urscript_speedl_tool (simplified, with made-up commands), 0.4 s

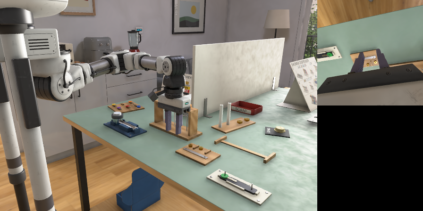R 50 347 829, 0 100 0, -71 0 70, 36. Base. Camera 1317, 0 30 95, 100 1 0

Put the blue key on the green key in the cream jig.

speedl(in_tool([-0.061, 0.266, -0.009, 0.02, 0.00, -1.89]), a=5)
rq_move(172)
set_base([0.000, 0.000, 0.000])
